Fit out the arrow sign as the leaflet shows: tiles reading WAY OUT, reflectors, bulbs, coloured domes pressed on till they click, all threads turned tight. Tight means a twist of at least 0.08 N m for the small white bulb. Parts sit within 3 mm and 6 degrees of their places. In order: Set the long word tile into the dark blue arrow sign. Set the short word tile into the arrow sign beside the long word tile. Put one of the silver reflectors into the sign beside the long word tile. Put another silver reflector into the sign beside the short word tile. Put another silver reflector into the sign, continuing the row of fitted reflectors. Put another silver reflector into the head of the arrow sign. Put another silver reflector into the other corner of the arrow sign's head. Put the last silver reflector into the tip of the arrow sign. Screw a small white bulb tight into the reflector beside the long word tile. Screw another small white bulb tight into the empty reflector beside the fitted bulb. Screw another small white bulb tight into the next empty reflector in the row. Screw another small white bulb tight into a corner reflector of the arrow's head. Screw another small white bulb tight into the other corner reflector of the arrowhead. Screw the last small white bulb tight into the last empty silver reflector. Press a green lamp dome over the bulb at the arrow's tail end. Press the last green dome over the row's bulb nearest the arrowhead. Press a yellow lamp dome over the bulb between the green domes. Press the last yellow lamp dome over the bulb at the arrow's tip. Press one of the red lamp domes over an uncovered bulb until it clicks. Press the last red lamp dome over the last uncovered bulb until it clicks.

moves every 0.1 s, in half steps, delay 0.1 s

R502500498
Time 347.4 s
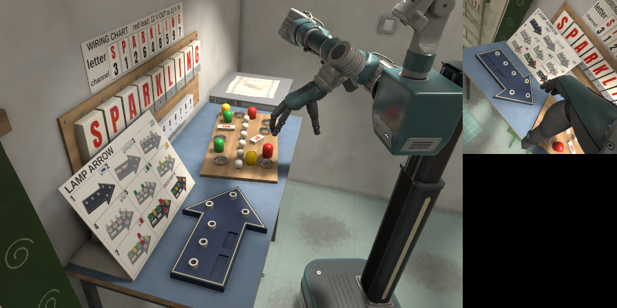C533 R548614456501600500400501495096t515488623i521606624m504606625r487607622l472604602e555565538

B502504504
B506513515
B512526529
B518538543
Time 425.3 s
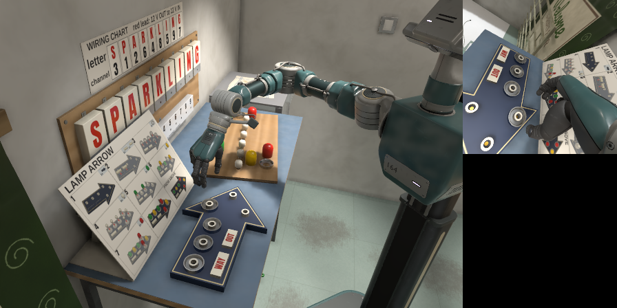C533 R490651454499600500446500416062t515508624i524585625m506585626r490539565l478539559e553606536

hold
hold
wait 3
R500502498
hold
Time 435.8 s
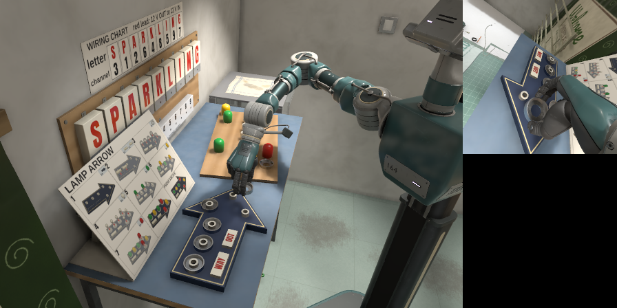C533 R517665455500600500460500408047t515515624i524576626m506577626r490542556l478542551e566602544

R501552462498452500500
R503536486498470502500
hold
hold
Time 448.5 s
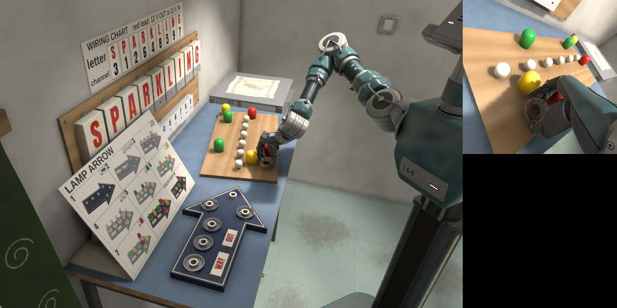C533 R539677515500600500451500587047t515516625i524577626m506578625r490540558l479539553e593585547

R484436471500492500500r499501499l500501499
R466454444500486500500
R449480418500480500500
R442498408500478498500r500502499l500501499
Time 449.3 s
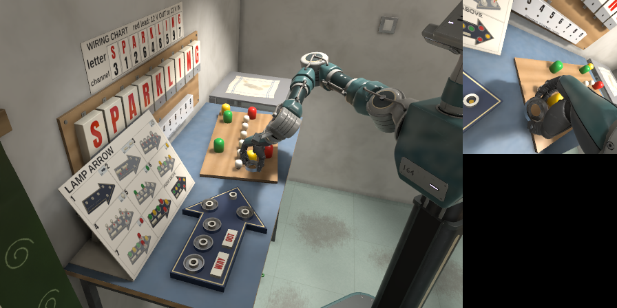C533 R523666489500600500431500573047t515516625i524577626m506578625r490543556l478541551e577600542

R444504408500476502500
R450514414500478502500
R457526425500478502500
R469540448500476502500
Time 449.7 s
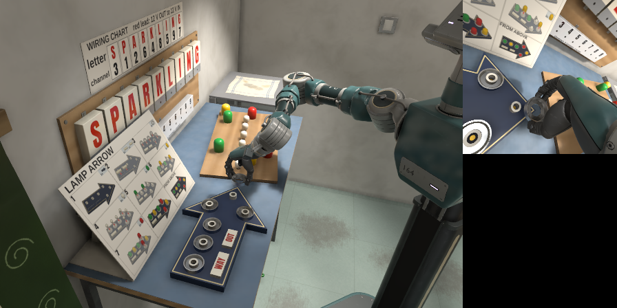C533 R511668471500600500420500560047t515516625i524577626m506578625r490543556l478541551e562614532

R484544471500478500500
R497530488500486500500
R500512496
hold
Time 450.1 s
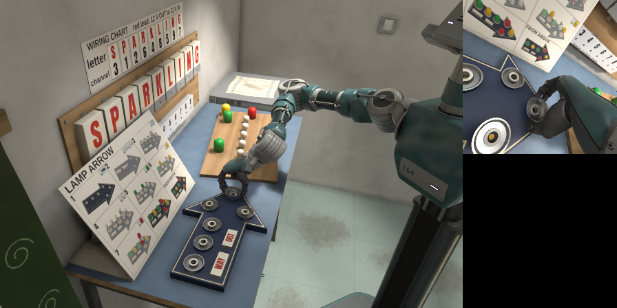C533 R508675465500600500413501550047t515516625i524577626m506578625r490543556l478541551e559619528

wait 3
R502500498
hold
R500500498
R500500498
hold
hold
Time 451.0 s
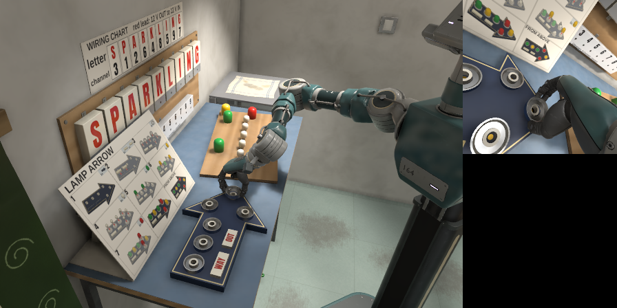C533 R508675466500600500413500550047t515516625i524577626m506578625r490543556l478541551e559619528

R498502496t500521495i500491498
hold
R498508496
R500512498
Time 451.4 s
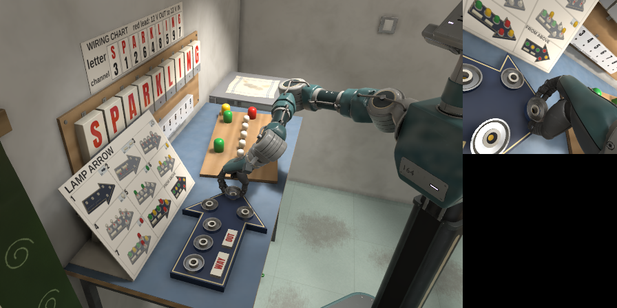C533 R508675466500600500413500550047t514516624i525577625m506578625r490543556l478541551e559619528

R500510498
hold
hold
R502508496
R502514498t501516498i499493499m499491498
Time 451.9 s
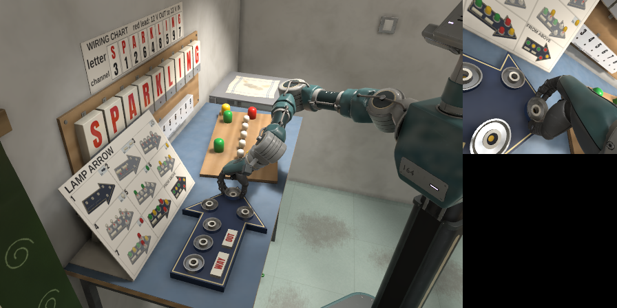C533 R508676466500600500413500550047t514516624i525577625m506578625r490543556l478541551e559619528

R500516498t500505500i500498500m500497500
R500510498t500499500i500501500m500501500
Rt500499500i500502500
Rt500499500i500502500m500502500
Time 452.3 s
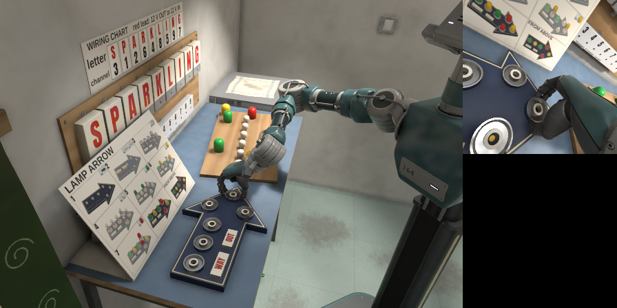C533 R508679466500600500413500550049t514514624i525578625m506579626r490543556l478541551e559620528

R500502498t500498500i500502500m500502500
R500498498t500495500i500505500m500506500r500499501l500499501
R500484498t501495500i499506500m500507500r500499502l501497503
R500464498500498500500m500505500r500498506l501498505
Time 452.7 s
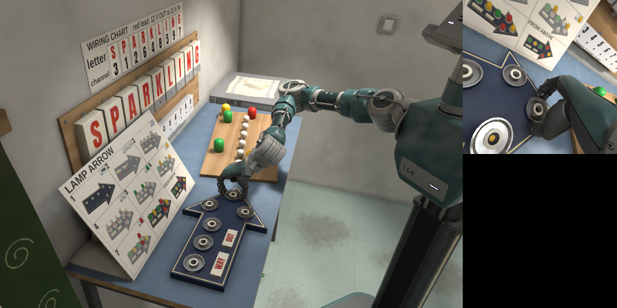C533 R508679466500600500413500550055t514512624i525581625m506582626r490543556l478541551e559620528

R501444508500492500500m500501500r500499504
R504432524500486500500t500504500i500497500m500497500r500499507l500500506
R508440555500484500500t500508500i500491500m500491500
R513456581500484500500t500502500i500499500m500498500
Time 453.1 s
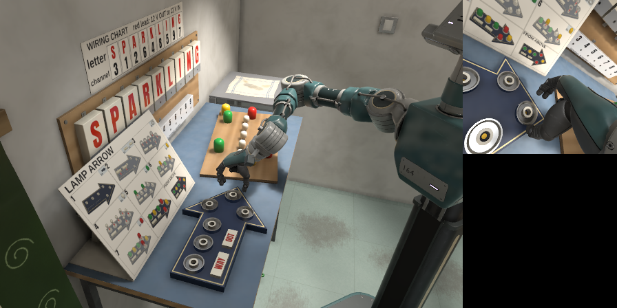C533 R508668468500600500411500545061t515509624i524585625m506586626r490541562l479539557e562614532

R513478599500486500500t500507500i500497500m500497499r500500501l501500500
R515492605500486500500t500501500i500498500m500497500e613404554
R513502607500484500500t500504500i500495500m500495500e612412540
R513504605500484502500t500503500i500495500m500495500
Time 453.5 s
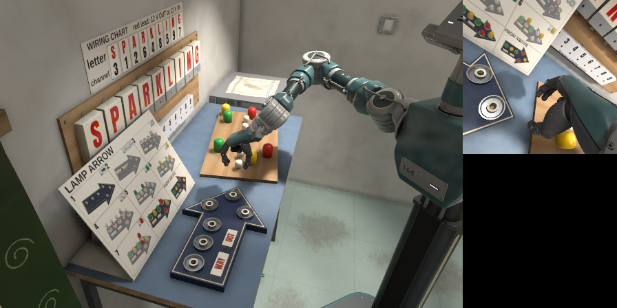C533 R511662488500600500406500535049t515516624i524579625m506580625r490540566l479539559e581596544

R512514591500486502500i500498500m500498500
R509520571500486500500t501511498i499495499m500495498r500500498l500501499
R503516538t500501500i500499500m500499500r500500501l500500501
Rt500507499i500495500m500495500r500500499l500500499
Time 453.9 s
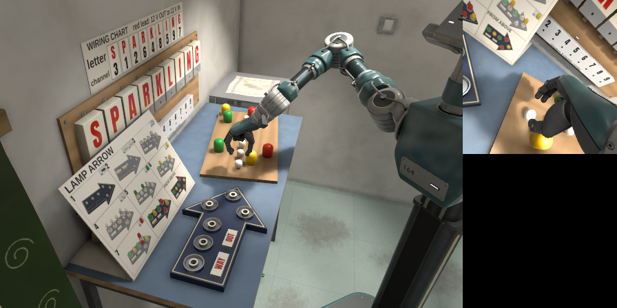C533 R514664508500600500403500524039t515521624i524574625m506575625r490540565l479539559e598583547

R498502496t499496501i500501501m500501501r500500501l500500501
Ri500502500
hold
R500502496t500498500
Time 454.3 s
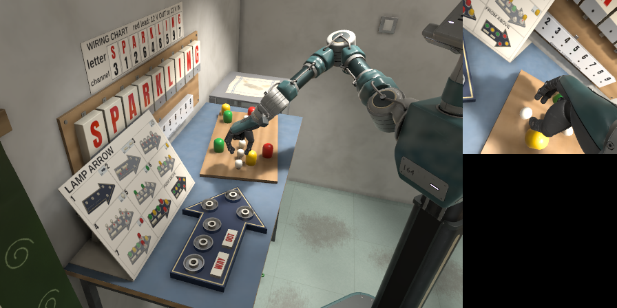C533 R514665510500600500403500523037t515522624i523573626m506574625r490540566l479539559e599582547

hold
R498504494
hold
hold
hold
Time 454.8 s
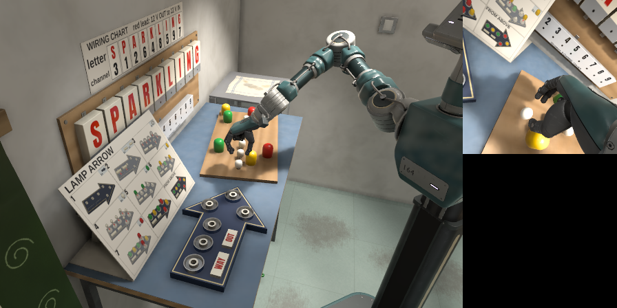C533 R513665509500600500403500523040t515520624i524574625m506575625r490540566l479539560e599583547

hold
Re506516504
Re511528509
R498500496e509534509
R498500496502498500500e511534509
